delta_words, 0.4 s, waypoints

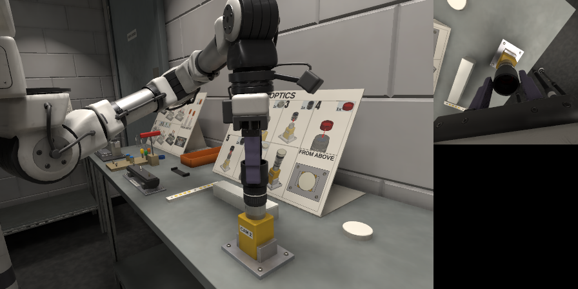R 54 134 401, 1 100 0, -21 0 -98, 50. Base. Camera 289, -1 22 98, 100 6 0

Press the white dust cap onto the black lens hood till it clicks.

R left 1 up 5 tipaway 0 open 7 B500500500
